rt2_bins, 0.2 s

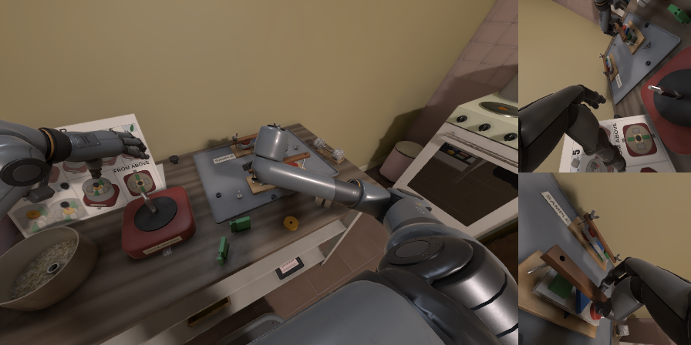R 529 -301 103, 0 -47 -88, 97 -21 11, 7, tips 17 29 123, 25 60 125, 6 45 63, -14 43 57. L 600 158 196, 51 10 -86, -31 95 -8, 96, tips 17 13 122, 29 -106 123, 6 -107 125, -18 -107 121. Base. Camera 125 -34 509, 65 -29 -70, -41 -91 0

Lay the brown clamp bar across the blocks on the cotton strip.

0 127 128 122 128 128 128 255 128 128 128 128 128 128 128 128 128 128 128 128 128 128 128 128 128 128 0 128 128 128 128 128 128 128 128 128 128 128 128 128 128 128
